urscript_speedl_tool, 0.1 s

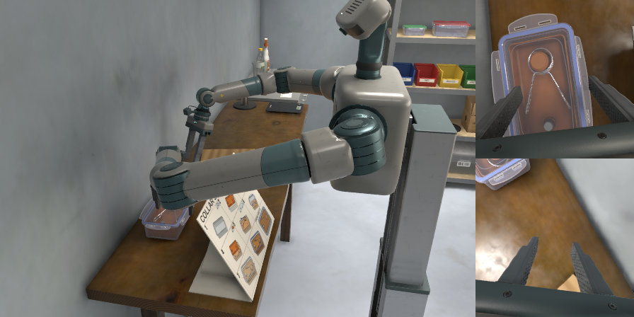R -204 778 1584, -26 94 -21, -62 0 78, 56. L -241 832 1287, -5 94 33, 98 12 -18, 112. Base. Camera 907, -1 44 90, 100 2 0

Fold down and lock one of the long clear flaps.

speedl(in_tool([0.000, -0.005, -0.004, 0.00, 0.00, 0.00]), a=5) # right
rq_move(145) # right
speedl(in_tool([0.002, -0.008, 0.002, 0.00, 0.00, 0.00]), a=5) # left
rq_move(32) # left
set_base([0.000, 0.000, 0.00])
